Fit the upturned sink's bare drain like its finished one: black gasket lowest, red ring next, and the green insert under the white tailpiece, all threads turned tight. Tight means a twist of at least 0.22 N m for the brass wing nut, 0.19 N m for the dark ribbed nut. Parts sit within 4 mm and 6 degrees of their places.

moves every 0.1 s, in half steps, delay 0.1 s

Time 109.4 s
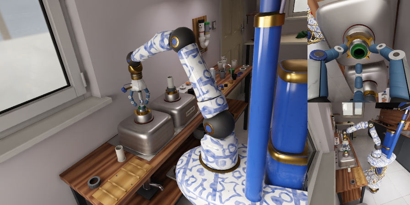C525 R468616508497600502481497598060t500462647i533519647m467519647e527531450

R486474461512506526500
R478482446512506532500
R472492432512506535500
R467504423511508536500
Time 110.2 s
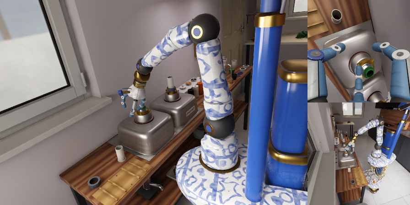C525 R457615484456588518498478598066t500459647i536521647m465521646e540522426

R472540441504508520500
R485526466502504510500
R489520479500502506500
R488518484502502504500
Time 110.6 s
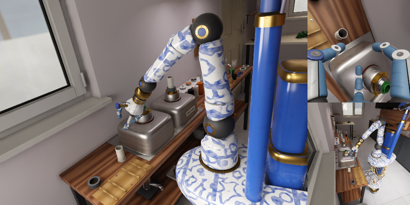C525 R451623471445580524507475597066t500459647i536521647m465521646e540522423

R489518482500504503500
R489518482500504503500
R487518481502502504500
R487518481502502504500e480502496
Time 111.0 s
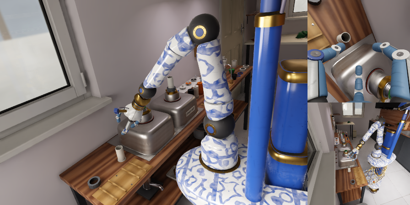C525 R449627467443578526510475596066t500459647i536521647m465521646e538523425

R486526480503504503500e467504487
R483538477504506501500e451508483
R481546476507510501500e439512481
R483548480508510499500
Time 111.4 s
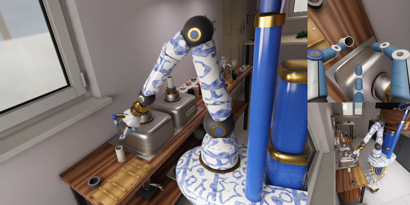C525 R446632463442577528513474596066t500459647i536521647m465521646e532524424

R486546485508510499500
R487548491510510498500
R490538496508508499500
R496518499
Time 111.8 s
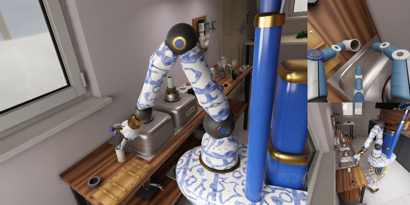C525 R443643460446575538520467592066t500459647i536521647m464521646e516528419

R500504500
hold
hold
R493508505
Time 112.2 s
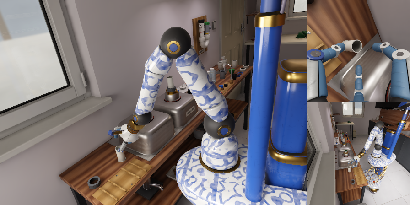C525 R442645460446574540521466592066t500459647i536521647m464521646e515528419

R479524511
R471538517
R470540519
R474536517500500500500
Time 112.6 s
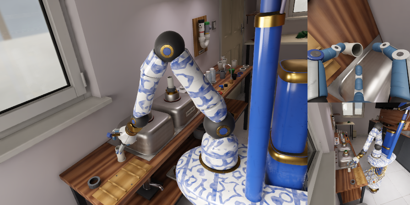C525 R439649462446574540521466592066t500459647i536521647m465521646e509532421

R477530517
R484520512
hold
hold
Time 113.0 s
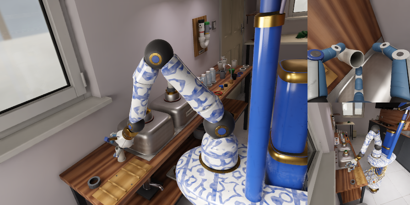C525 R434656466446574540521466592066t500459647i536521647m465521646e501536424

hold
hold
Rt500505500m503498501
Rm502498501
Rt500505501m503498501
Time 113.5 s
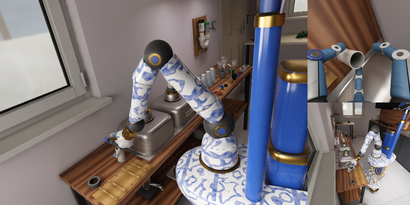C525 R434656466446574540521466592065t500460647i536521647m465520647e501537424

Rt500505500m504498500
Rt500505500m504498500
Rt500506500m504498500
Rt500506500m504498500
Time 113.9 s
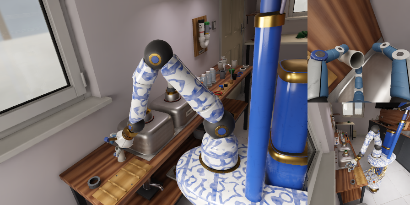C525 R434656466446574540521466592057t500467647i536521647m469518647e501537424

Rm504498500
Rm504498499
Rt500502499m505497499
Rt500504498m505496498
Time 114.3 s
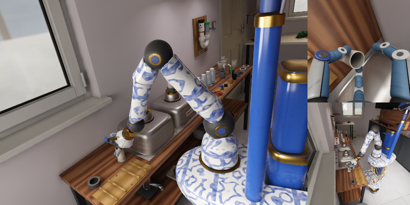C525 R434656466446574540521466592051t500472647i536521647m473516648e501537424

Rt500505498m504495499
Rt500505498
Rt500505498m503494498e493504478
Rm503493498e488506460
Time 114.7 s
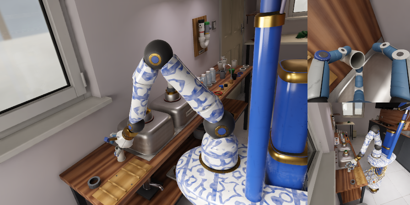C525 R434656466446574540521466592050t500473646i536521647m474516647e501537424

Re487508451
Re487510451
Re486514450
Re487514451
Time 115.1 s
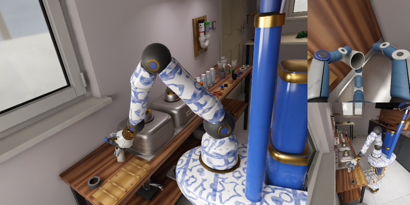C525 R434656466446574539521467592050t500474646i536521647m473515647e498538416

R499496501e490514457
R499480501e508498473
R501460501499500501500e531478495
R506434505496500507500
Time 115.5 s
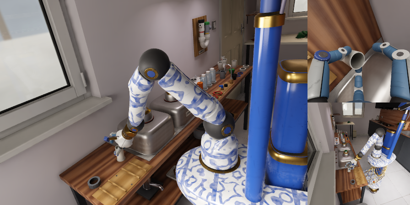C525 R434654466446574540521467592050t500474646i536521647m472515647e497540408

R511416512494500510500
R519404524494500510500
R528400535494502510500
R535402545496504510500
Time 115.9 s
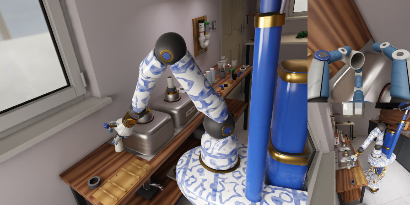C525 R436638468441572537523471593050t500474646i536521647m472515647e513529414

R539410550498506509500
R537428549499506504500
R533444545500506503500
R530454542501506501500
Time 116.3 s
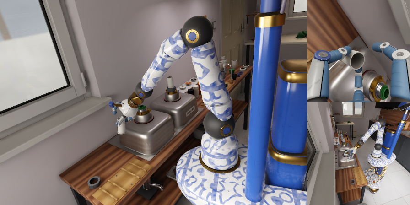C525 R443619478439570537528475593050t500474646i536521647m472515647e534523422

R537448549503508500500
R546438562506510500500e562498515
R554436572507512498500e562500515
R556440576505514494500e551502515
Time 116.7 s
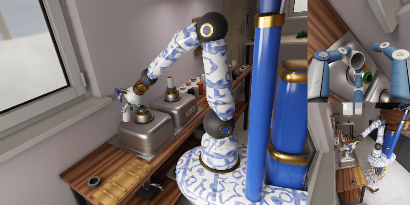C525 R453606490441568543534473590050t500474646i536521647m472515647e550522426

R556452576505514491500e533502511
R554464575505514488500e515502508
R542488558502512486500
R524512537498508485500
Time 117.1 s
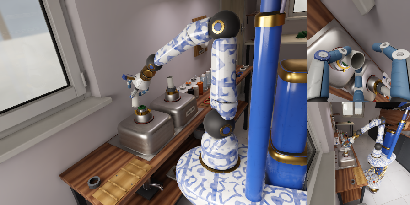C525 R463598504448570550540468586050t500474646i536521647m472515647e555523428

R511518518
R503510505498502496500
R501500501
hold
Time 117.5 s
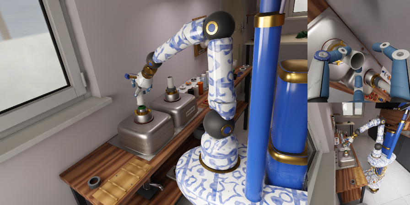C525 R467600509455574550540467585050t500474646i536521647m472515647e551522428

hold
R499502501501500499500
R496506502502500494500
R496510502502500494500
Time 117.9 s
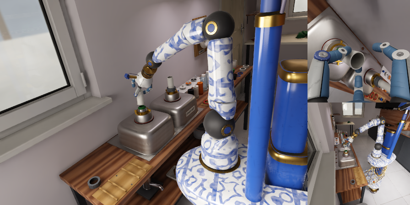C525 R467600510456574550540466585050t500474646i536521647m472515647e551522428

R497514500502500494500
R500518500
R500520500
R500518500
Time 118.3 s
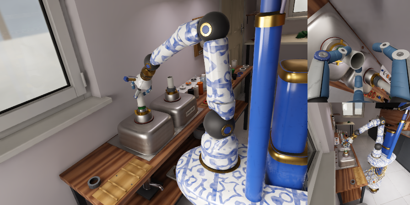C525 R467603510459575552539463584050t500474646i536521647m472515647e546522426

R500516500
R500510500
hold
R500502500
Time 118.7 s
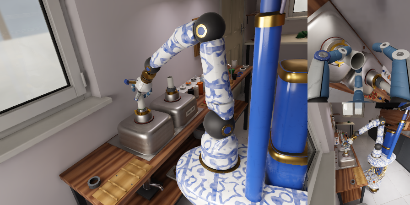C525 R466606510459575552539463584050t500474646i536521647m473515647e543522426

hold
Rt500500501m504498500
Rm502499500
Rt500500499m499500500
Rt500500499i501501500
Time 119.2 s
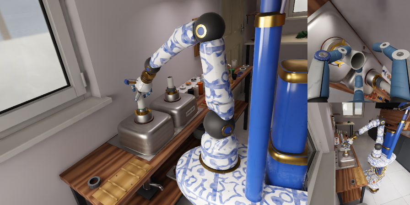C525 R466606510459575552539463585050t500472647i536521647m473516647e543522425

Rt500499499i502501500m498500500
Rt500498500i503502500m497500500
Rt500496500i504502500m496502500
Rt500488500i506503500m493504499
